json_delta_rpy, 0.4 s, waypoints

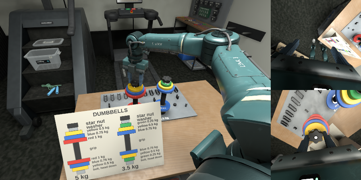R 545 -378 266, 0 0 -100, -89 -46 0, 48. L 547 180 496, 0 0 -100, 0 -100 0, 110. Base. Head -36 39. Camera 99 -51 658, 63 -46 -63, -59 -81 0

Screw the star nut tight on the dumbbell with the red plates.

{"right": {"position": {"x": 0.2, "y": 0.0, "z": 0.0}, "rotation": {"roll": 1.1, "pitch": -0.3, "yaw": -15.3}, "grip": 0.35}, "left": {"position": {"x": -0.1, "y": 0.0, "z": 0.1}}, "base": {"forward": -0.1, "left": -0.1, "turn_left": 0.0}}
